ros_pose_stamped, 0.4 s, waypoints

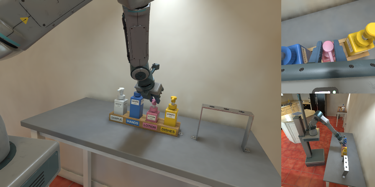R 580 -357 141, 63 -32 -71, -45 -89 0, 25. Base. Camera -173 -338 367, 96 7 -26, 9 -99 8
pose: {position: {x: 0.5805, y: -0.3572, z: 0.1411}, orientation: {x: 0.898, y: -0.215, z: 0.374, w: 0.088}}
gripper: {position: 0.0251}
base: {forward: 0.0000, left: 0.0000, turn_left: 0.000}

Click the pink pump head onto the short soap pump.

pose: {position: {x: 0.5799, y: -0.3566, z: 0.1430}, orientation: {x: 0.898, y: -0.215, z: 0.373, w: 0.088}}
gripper: {position: 0.0421}
